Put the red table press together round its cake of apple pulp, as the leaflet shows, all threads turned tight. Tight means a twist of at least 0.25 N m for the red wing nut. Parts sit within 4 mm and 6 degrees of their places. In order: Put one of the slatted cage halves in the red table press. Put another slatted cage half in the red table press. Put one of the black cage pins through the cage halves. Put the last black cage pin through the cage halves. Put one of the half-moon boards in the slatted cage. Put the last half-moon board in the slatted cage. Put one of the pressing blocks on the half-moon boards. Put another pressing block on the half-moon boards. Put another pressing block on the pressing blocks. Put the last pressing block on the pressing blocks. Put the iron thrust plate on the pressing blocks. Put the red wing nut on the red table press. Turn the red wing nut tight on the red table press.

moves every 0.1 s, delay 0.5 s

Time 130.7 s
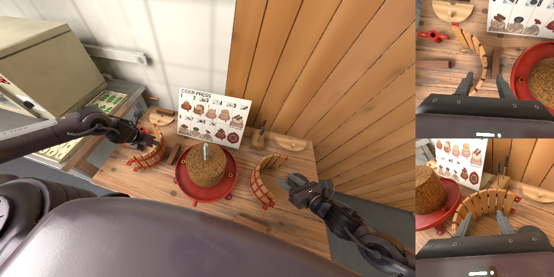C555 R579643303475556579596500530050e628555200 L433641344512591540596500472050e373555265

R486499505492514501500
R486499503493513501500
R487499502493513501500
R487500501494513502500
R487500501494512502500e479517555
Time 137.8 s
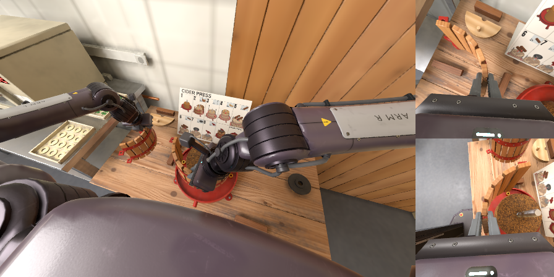C555 R487607289452586514529500596012e594535281 L424636363498591542600500506012e378552279

R502526499
R502517499
R501507498
hold
R501498498
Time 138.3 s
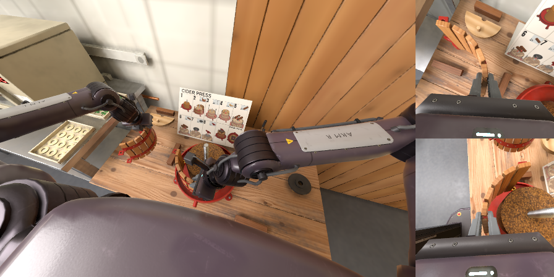C555 R487626289451586514528500596012e593546284 L424636363498591542600500506012e378552279

hold
hold
hold
hold
hold
hold
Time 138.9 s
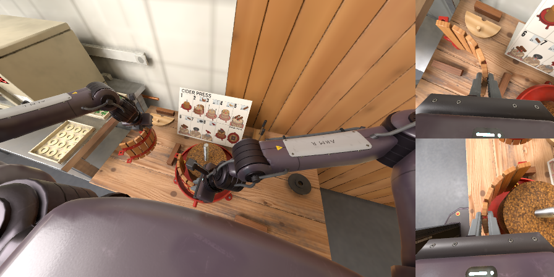C555 R487633289452586514529500596012e592552284 L424636363498591542600500506012e378552279

R504503506501499500500
R506508513
R507510516501499499500
R506510514501499499500
R504510509
R503508504
R502503500
R501501499500500500520
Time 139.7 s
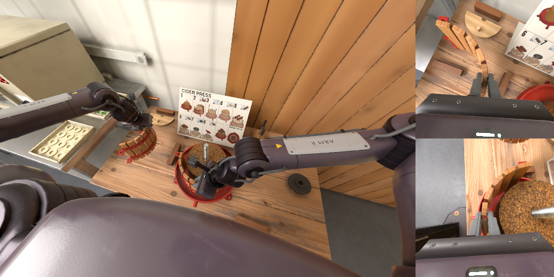C555 R488636293452586514527500596012e594553284 L424636363498591542600500506012e378552279

hold
hold
hold
hold
hold
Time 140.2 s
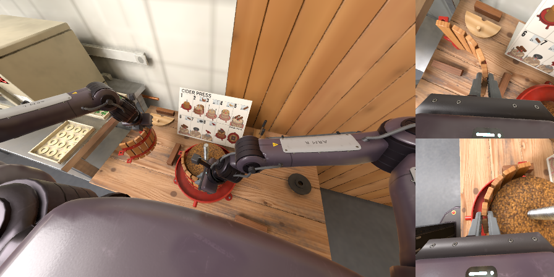C555 R490641297452587513527500596012e594556283 L424636363498591542600500506012e378552279

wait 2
R501487499e501490501
R503475500500501500508e502481500
R511473506500505499500
R521478513500509498500
R530486521499513498500
